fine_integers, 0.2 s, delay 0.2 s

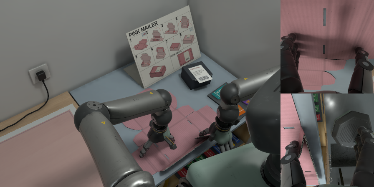R 395 -188 44, 1 0 -100, -96 -29 -1, 126, tips 0 -77 144, 23 74 147, 0 74 147, -23 74 147. L 498 33 18, 8 1 -100, -26 97 -1, 126, tips 0 76 145, 23 -74 146, 0 -74 146, -23 -74 147. Base. Camera -78 323 1059, 63 -23 -74, -35 -94 0
39526,-18799,4376,-25183,18723,-93,12610,0,-7684,14424,2303,7372,14670,0,7372,14670,-2303,7372,14670,49824,3261,1822,-3980,30380,-8,12610,0,7576,14480,2303,-7416,14642,0,-7446,14628,-2303,-7405,14655,0,0,0

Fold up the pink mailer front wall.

43484,-22217,5768,-24650,20015,415,12610,0,-7616,14436,2303,7360,14675,0,7360,14675,-2303,7360,14675,49669,3503,346,-3994,30295,990,12610,0,7211,14622,2303,-5687,15209,0,-7435,14635,-2303,-7408,14653,-6,17,2
